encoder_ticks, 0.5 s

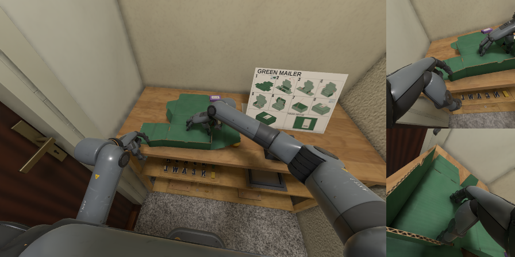R joints 54 24 -59 71 79 -51 -35, 612 51 16, 3 3 -100, 19 98 3, 96, tips 17 -12 121, 29 106 123, 6 107 125, -18 107 121. L joints -24 13 -3 142 15 -75 32, 418 261 93, 11 -35 -93, -95 -30 0, 46, tips 16 -4 123, 27 -89 124, 6 -44 75, -13 -40 66. Torso joints 685. Base. Head 8 50. Camera 123 10 616, 64 9 -77, 14 -99 0
2667,2317,1376,2859,2943,1463,1647,96,17,-12,121,29,106,123,6,107,125,-18,107,121,1771,2195,2019,3660,2218,1199,2409,46,16,-4,123,27,-89,124,6,-44,75,-13,-40,66,685,0,0,2048,2140,2618

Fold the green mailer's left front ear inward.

2668,2305,1370,2833,2948,1458,1638,88,16,-8,122,29,107,123,6,95,127,-18,107,121,1786,2199,1993,3528,2206,1315,2410,46,17,-4,122,27,-89,124,6,-44,75,-13,-40,66,684,0,0,2048,2141,2617
